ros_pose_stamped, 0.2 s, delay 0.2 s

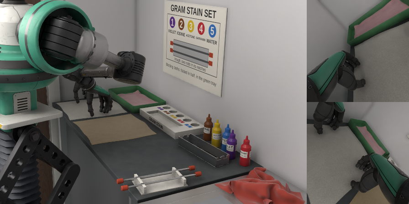R 426 152 866, 1 0 -100, 99 13 1, 45, tips 14 17 124, 21 77 125, 4 78 125, -12 78 122, -27 79 110. L 493 334 865, 1 1 -100, -100 2 -1, 46, tips 15 -16 124, 21 -77 126, 4 -78 125, -13 -77 122, -28 -80 109. Base. Camera -574 -1107 1422, 70 65 -31, 69 -73 1
right_pose: {position: {x: 0.4263, y: 0.1517, z: 0.8659}, orientation: {x: 0.660, y: 0.752, z: 0.004, w: 0.003}}
right_gripper: {position: 0.0454}
right_thumb: {thumb_x: 0.0145, thumb_y: 0.0169, thumb_z: 0.1239}
right_index: {index_x: 0.0210, index_y: 0.0769, index_z: 0.1253}
right_middle: {middle_x: 0.0036, middle_y: 0.0777, middle_z: 0.1253}
right_ring: {ring_x: -0.0124, ring_y: 0.0779, ring_z: 0.1220}
right_little: {little_x: -0.0273, little_y: 0.0793, little_z: 0.1095}
left_pose: {position: {x: 0.4929, y: 0.3342, z: 0.8650}, orientation: {x: -0.698, y: 0.716, z: -0.003, w: 0.007}}
left_gripper: {position: 0.0465}
left_thumb: {thumb_x: 0.0150, thumb_y: -0.0159, thumb_z: 0.1243}
left_index: {index_x: 0.0210, index_y: -0.0772, index_z: 0.1257}
left_middle: {middle_x: 0.0037, middle_y: -0.0776, middle_z: 0.1254}
left_ring: {ring_x: -0.0125, ring_y: -0.0773, ring_z: 0.1219}
left_little: {little_x: -0.0276, little_y: -0.0799, little_z: 0.1092}
base: {forward: 0.0000, left: 0.0000, turn_left: 0.000}

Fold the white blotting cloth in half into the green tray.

right_pose: {position: {x: 0.4258, y: 0.1520, z: 0.8629}, orientation: {x: 0.660, y: 0.752, z: 0.004, w: 0.003}}
right_gripper: {position: 0.0433}
right_thumb: {thumb_x: 0.0154, thumb_y: 0.0181, thumb_z: 0.1248}
right_index: {index_x: 0.0210, index_y: 0.0749, index_z: 0.1253}
right_middle: {middle_x: 0.0036, middle_y: 0.0747, middle_z: 0.1253}
right_ring: {ring_x: -0.0124, ring_y: 0.0759, ring_z: 0.1220}
right_little: {little_x: -0.0275, little_y: 0.0791, little_z: 0.1095}
left_pose: {position: {x: 0.4925, y: 0.3335, z: 0.8616}, orientation: {x: -0.698, y: 0.716, z: -0.007, w: 0.007}}
left_gripper: {position: 0.0430}
left_thumb: {thumb_x: 0.0149, thumb_y: -0.0187, thumb_z: 0.1252}
left_index: {index_x: 0.0209, index_y: -0.0750, index_z: 0.1257}
left_middle: {middle_x: 0.0037, middle_y: -0.0755, middle_z: 0.1254}
left_ring: {ring_x: -0.0125, ring_y: -0.0753, ring_z: 0.1219}
left_little: {little_x: -0.0277, little_y: -0.0779, little_z: 0.1092}
base: {forward: 0.0000, left: -0.0002, turn_left: 0.000}
